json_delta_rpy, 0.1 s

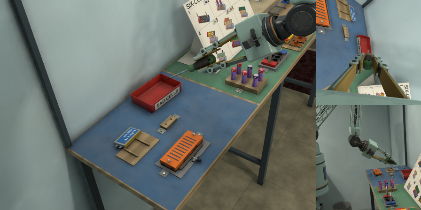R 682 -198 174, 80 18 -58, 60 -29 74, 30. Base. Camera 186 601 771, 52 -58 -63, -78 -61 -8

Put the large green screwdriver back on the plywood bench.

{"arm": {"position": {"x": -2.8, "y": -7.1, "z": -5.7}, "rotation": {"roll": 3.7, "pitch": -0.9, "yaw": -1.4}, "grip": 0.00}}
